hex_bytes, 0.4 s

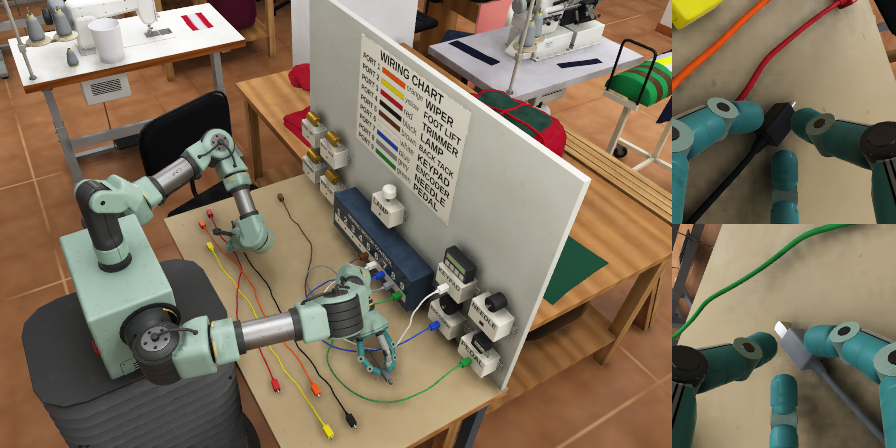R 156 1254 829, 37 62 -69, -30 78 55, 24, tips 0 -14 146, 20 11 146, -20 12 146. L -289 1263 1311, -39 63 67, -32 -78 55, 24, tips 0 14 146, 20 -12 146, -20 -11 146. Base. Camera 1287, 2 68 74, 100 -2 0

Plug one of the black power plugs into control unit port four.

80183183B800800800D568008008008008008008008008008027FD826800800800D4C800800800800800800800800800800800800
